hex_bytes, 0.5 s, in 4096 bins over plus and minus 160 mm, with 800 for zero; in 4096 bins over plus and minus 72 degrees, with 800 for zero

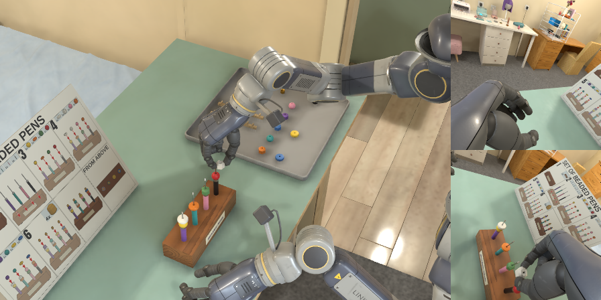R -12 920 907, 1 100 0, -95 1 -32, 5, tips 15 33 125, 15 61 126, 7 44 68, -10 41 61, -21 40 55. L -59 952 628, -68 57 46, 56 0 83, 25, tips 15 -27 124, 21 -66 125, 4 -67 125, -12 -67 122, -27 -69 109. Base. Camera 1111, 0 70 72, 100 0 0

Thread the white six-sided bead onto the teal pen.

96FB158087F77FF909FFF8008008008008008008008008008008008008008008007FE7F6802800800800BD4800800800800800800800800800800800800800800800800800800
